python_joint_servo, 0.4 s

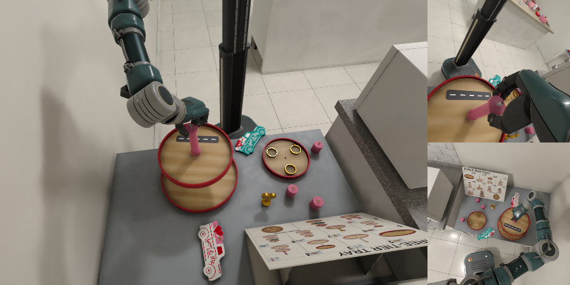R joints 55 76 -68 68 118 -99 -128, 390 -472 1070, 0 4 -100, -46 89 3, 32, tips 15 22 124, 24 69 126, 5 69 125, -10 43 56, -22 41 51. Torso joints 896. Base. Camera 791 -610 1579, -51 27 -81, 50 87 -3
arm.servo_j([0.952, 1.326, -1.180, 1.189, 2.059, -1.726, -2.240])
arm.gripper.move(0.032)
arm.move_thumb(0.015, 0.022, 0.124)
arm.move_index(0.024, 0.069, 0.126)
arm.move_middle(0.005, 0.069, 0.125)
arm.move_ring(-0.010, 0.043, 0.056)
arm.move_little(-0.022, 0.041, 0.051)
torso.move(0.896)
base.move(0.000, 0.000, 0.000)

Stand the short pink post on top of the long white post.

arm.servo_j([0.938, 1.338, -1.177, 1.199, 2.075, -1.692, -2.201])
arm.gripper.move(0.017)
arm.move_thumb(0.016, 0.033, 0.122)
arm.move_index(0.023, 0.063, 0.125)
arm.move_middle(0.006, 0.064, 0.124)
